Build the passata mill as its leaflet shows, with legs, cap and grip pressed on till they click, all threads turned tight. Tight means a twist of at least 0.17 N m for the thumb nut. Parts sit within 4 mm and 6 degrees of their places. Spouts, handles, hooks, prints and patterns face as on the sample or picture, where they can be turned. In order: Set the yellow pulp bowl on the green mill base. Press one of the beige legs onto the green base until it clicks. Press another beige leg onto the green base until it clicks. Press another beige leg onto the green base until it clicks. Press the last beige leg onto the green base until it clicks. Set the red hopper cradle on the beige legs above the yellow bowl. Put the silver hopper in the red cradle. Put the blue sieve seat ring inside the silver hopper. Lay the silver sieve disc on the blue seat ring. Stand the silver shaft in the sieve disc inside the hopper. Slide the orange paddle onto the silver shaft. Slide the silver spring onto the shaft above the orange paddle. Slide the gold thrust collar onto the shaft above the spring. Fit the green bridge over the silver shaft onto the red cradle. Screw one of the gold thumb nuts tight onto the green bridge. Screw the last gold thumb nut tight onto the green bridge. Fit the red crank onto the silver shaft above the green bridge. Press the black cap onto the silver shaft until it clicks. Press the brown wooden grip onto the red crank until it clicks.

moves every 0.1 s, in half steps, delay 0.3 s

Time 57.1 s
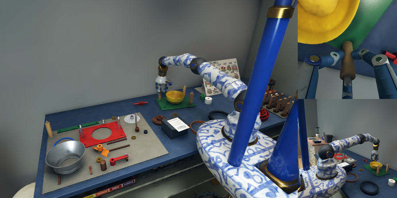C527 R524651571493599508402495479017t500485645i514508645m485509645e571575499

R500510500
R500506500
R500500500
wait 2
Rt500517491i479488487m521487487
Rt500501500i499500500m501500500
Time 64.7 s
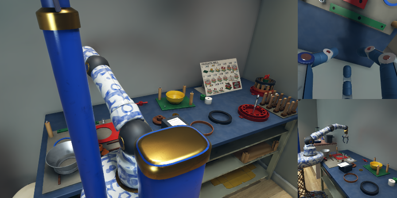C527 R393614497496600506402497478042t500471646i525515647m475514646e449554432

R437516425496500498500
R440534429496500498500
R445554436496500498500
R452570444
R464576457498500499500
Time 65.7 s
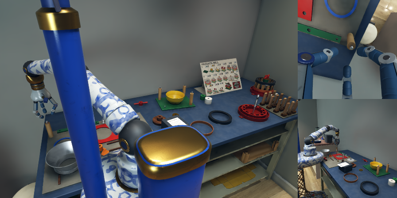C527 R363631461500600501402500479042t500471646i525515647m475514646e432557419

hold
hold
hold
R502512501
R501528503
R501544503
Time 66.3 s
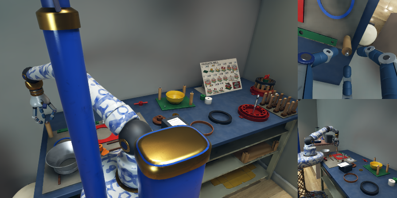C527 R362636460500600500402500479042t500471646i525515647m475514646e431560419

R502552501502500501500
R502548501
R500538500
R500526500
R500518500
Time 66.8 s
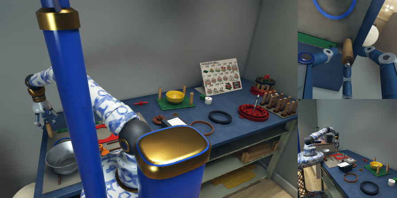C527 R362646460500600501402500479042t500471646i525515647m475514646e430562420

hold
R500502500
hold
hold
Rt500504500i495497500m504498500
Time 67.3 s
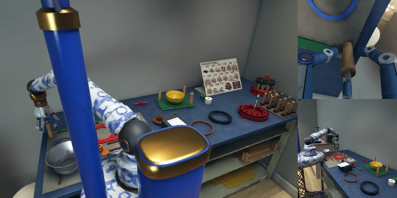C527 R362652460500600501402500479042t500471646i525515647m475514646e429565420

hold
Rt500504500i495497500m504498500
Rt500504500i495497499m504498500
Rt500504500i495497499m504498500
Rt500504500i495497500m504498500
Rt500504500m504498500
Rt500504500i496498500m504498500
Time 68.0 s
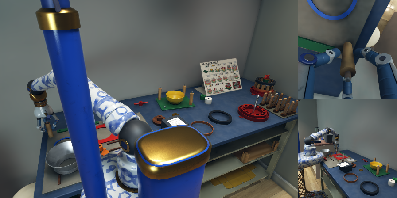C527 R362652460500600501402500479030t500477646i519511647m479512646e429565420

Rt500504500i496497500m504498500
Rt500501500i498499499m501499499
Rt500512494i483490490m516490491
Rt500524485i469482476m530482477
Rt500532478i462478465m538478466
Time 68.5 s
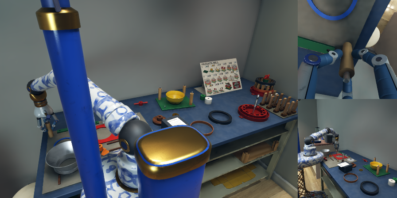C527 R362652460500600501402500479022t500481647i515509647m483510647e429565420

hold
Rt500530480
Rt500529481
R501490498
R501472498
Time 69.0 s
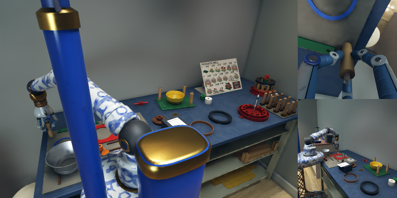C527 R362652460500600501402500479017t500484645i513508646m485509646e429565420

R500460500
R500460500
R500474500
R500488500
hold
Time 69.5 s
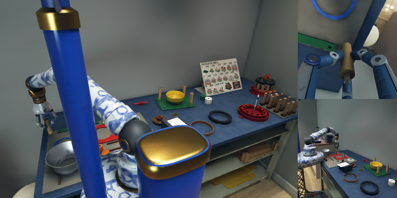C527 R362646460500600501402500479017t500484645i513508646m484509646e430563420

hold
hold
B500496500
B500486500
B500472500
R505498503 B500459500
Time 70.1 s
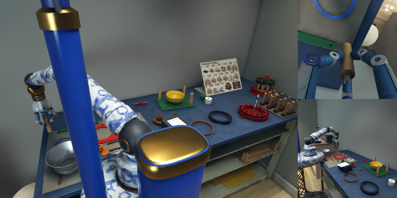C527 R362643460500600501402500479017t500484645i513508646m484509646e430561419

B500452500
B500450500
B500454500
B500463500
B500476500
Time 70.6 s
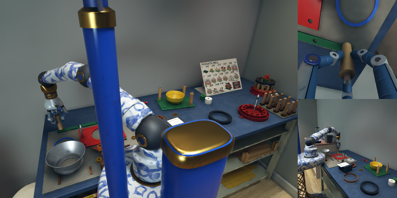C527 R378643467500600501402500479017t500484645i513508646m484509646e446561426

B500490500
Ri464480467m538479466
hold
hold
hold
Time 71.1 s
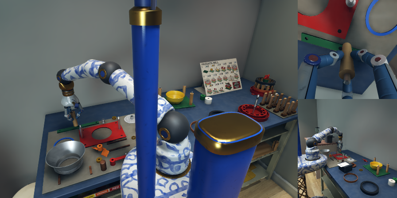C527 R394643474500600501402500479017t500484645i513508646m484509646e462561433

hold
hold
R516492508
R535484516
R560480528
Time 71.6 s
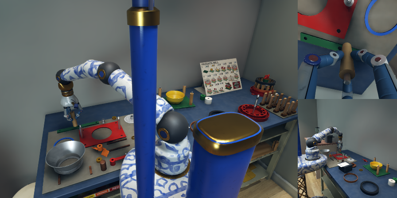C527 R393644473500600501402500479017t500484645i513508646m484509646e462561433

R579482538
R589486541
R591488542
R591488542
R591488542
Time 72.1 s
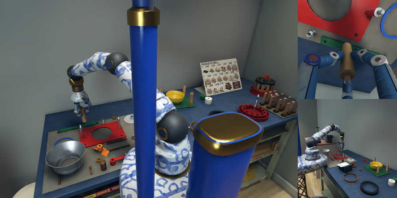C527 R408640481499600501402500479017t500484645i513508646m484509646e470552435

R593490543
R593492543
R592492545
R592492545
R593492543
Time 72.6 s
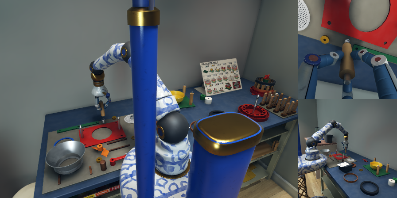C527 R434637492499600501402500479017t500484645i513508646m484509646e486542439

R593494543
R591494542
R592494545
R592494545t499528482i463480467m539479466
R593496543
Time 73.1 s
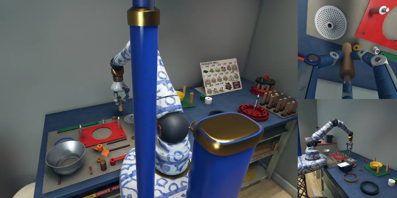C527 R460635505499600501402500479017t500484645i513508646m484509646e499538442

R593496543
R593496543498500499500
R591496542
R593498543
R593498543
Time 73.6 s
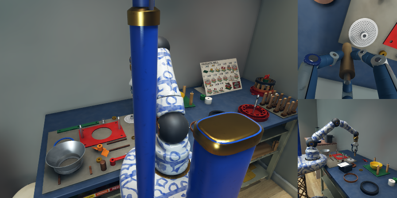C527 R485634517500600500402500478017t500484645i513508646m484509646e512538446

R593498543
R593500543
R593502543
R585504539
R576508537
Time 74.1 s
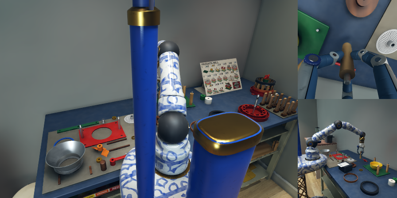C527 R511633529500600500402499479017t500484645i513508646m484509646e523544452

R554510526
R533510515
R516506508
R505500503
hold
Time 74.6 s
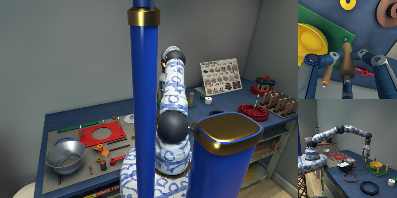C527 R530635538499600499402499478017t500484645i513508646m484509646e532555458

Rt499528483i463481467m539479465
R498502499
R498514499502500501500
R497528496
R497540496503500504500
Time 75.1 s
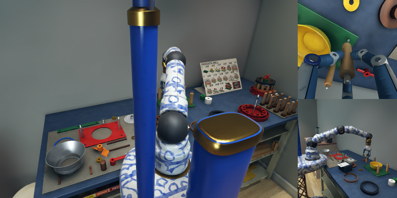C527 R532636539500600500402500479017t500484645i513508646m484509646e532557459

R496546495
R497536496
R498524499
R500518500
R500516500
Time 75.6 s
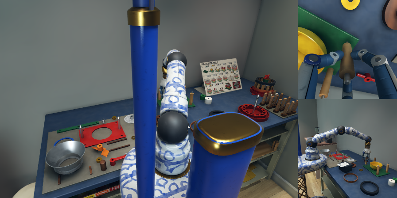C527 R531645538498600501402498478017t500484645i513508646m484509646e534558459

R500516500
R500514500
R500508500
Rt499527483
hold
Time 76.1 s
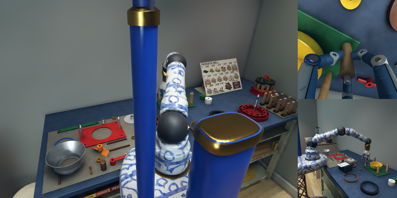C527 R531650538498600501402498478017t500484645i513508646m484509646e534560460

hold
R501508498
R500514500
R500520500500500500500
R500524500
R498526499t500529481i465478467m537478468
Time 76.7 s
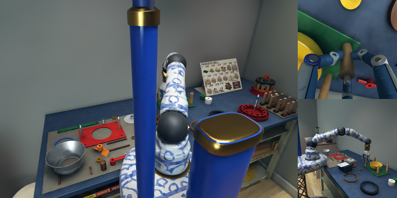C527 R531651538498600502402498478017t500484645i512508645m484509646e534560460

hold
hold
R500516500
R500510500
R500506500
R500502500
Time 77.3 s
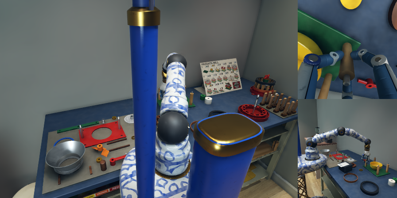C527 R531651538498600503402499479017t500484645i512508645m484509645e534560460

hold
R500502500
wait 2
Rt500516492i479488487m522488487
Rt500499500i499500500m501500500
Ri501500500m499500500
Rt500499500i501500500m499500500
Rt500499499i501500499m499500499
Rt500498500i501501500m499501500
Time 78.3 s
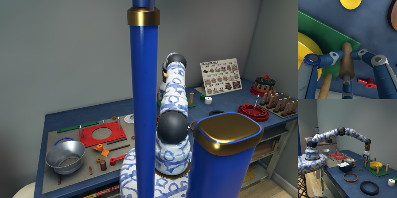C527 R531651538498600502402498478018t500483645i513508646m483509646e534560460

Rt500490501i510506500m493504500
Rt500489501i512507500m492505500
Rt500492501i509505500m494504500
Ri504502501
R500488500
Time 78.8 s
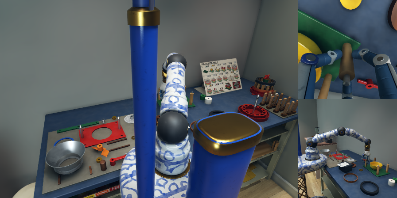C527 R531652538498600502402498478026t500479645i516510646m480511646e534560460

R498468499
R498440499
R500414500
R501408498
R500420500
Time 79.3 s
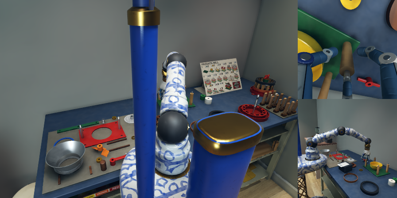C527 R531648538498600502402498478043t500471646i525515647m474515646e534559460

R488442492
R466464478499498497500
R443478462501498494500
R423484449504498493500
R411486441504496493500
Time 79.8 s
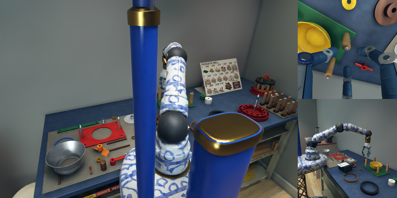C527 R530627537498600502402498479043t500471646i525515647m474515646e533551456

R410490438502496492500
R409492440500496491500
R409494440499496493500
R411496441501496494500
R409496440502496492500
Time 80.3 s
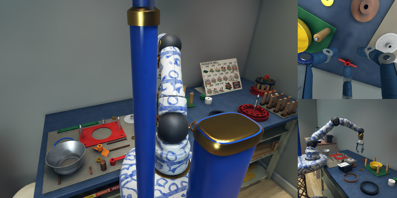C527 R510623523505600505403506476043t500471646i525515647m474515646e522535444

R408498439502496492500
R408500439502496492500
R409500440500496491500
R409502440499498493500
R409504440501498494500
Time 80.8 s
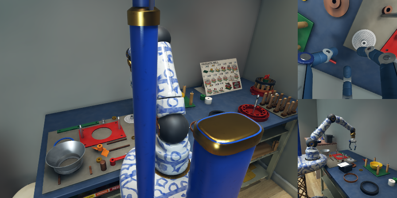C527 R485622507512599508405514472043t500471646i525515647m474515646e510528435

R410504438502496492500
R412506439502496492500
R411508441502496492500
R409510440502496492500
R410512438502496492500
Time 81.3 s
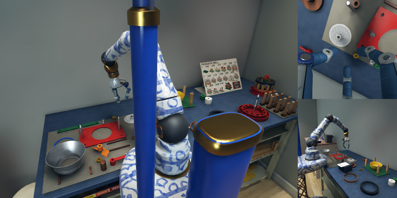C527 R460622490520597510407522470043t500471646i525515647m474515646e497527429

R411514441501496494500
R411518441499498493500
R411522441500498491500
R413528442502496492500
R420536446501496494500
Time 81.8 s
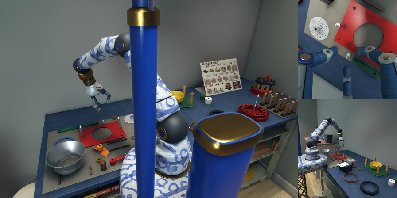C527 R435625473527595513411530467043t500471646i525515647m474515646e481533425

R428544452501496494500
R445544463503496495500
R467538476502498496500
R488524489
R496510498
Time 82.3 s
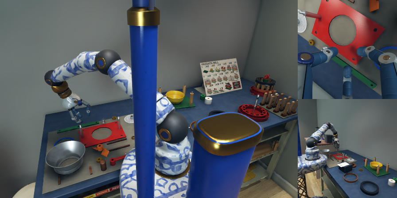C527 R412634458535593514414537465043t500471646i525515647m474515646e462549422

hold
hold
hold
R502518501i499499499
R502538501500498500500t500506499i491494497m508496498
R501556503t500501501i498499500m501500501
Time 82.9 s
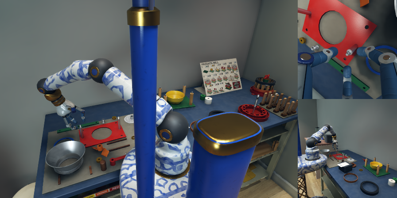C527 R407640455536592515415539464043t500471646i525515647m474515646e457555420

R500568500t500504499i494496498m506497498
R500566500t500499501i503502501m498501501
R500558500
R500542500
R500524500i502501501
